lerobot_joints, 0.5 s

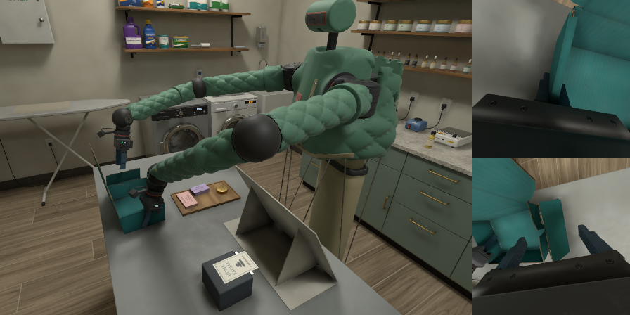R joints 78 32 -87 75 86 -66 26, 969 -127 142, 17 27 -95, 30 -93 -21, 100. L joints 91 30 -122 91 62 -57 94, 879 162 21, 38 12 -92, 30 -95 0, 9. Torso joints 803. Base. Camera 782 1048 715, -26 -86 -44, -96 28 3
{"right_j1.pos": 78.5, "right_j2.pos": 31.6, "right_j3.pos": -87.0, "right_j4.pos": 74.6, "right_j5.pos": 86.1, "right_j6.pos": -66.5, "right_j7.pos": 25.7, "right_grip.pos": 91, "left_j1.pos": 90.6, "left_j2.pos": 30.3, "left_j3.pos": -121.9, "left_j4.pos": 91.0, "left_j5.pos": 61.9, "left_j6.pos": -56.7, "left_j7.pos": 93.5, "left_grip.pos": 8, "t1.pos": 802.9, "forward.pos": 0.0, "left.pos": 0.0, "turn_left.pos": 0.0}

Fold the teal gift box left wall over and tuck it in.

{"right_j1.pos": 78.5, "right_j2.pos": 31.4, "right_j3.pos": -87.0, "right_j4.pos": 74.3, "right_j5.pos": 86.2, "right_j6.pos": -66.6, "right_j7.pos": 25.6, "right_grip.pos": 91, "left_j1.pos": 89.1, "left_j2.pos": 29.6, "left_j3.pos": -122.6, "left_j4.pos": 89.9, "left_j5.pos": 58.8, "left_j6.pos": -55.6, "left_j7.pos": 95.4, "left_grip.pos": 7, "t1.pos": 801.1, "forward.pos": 0.0, "left.pos": 0.0, "turn_left.pos": 0.0}
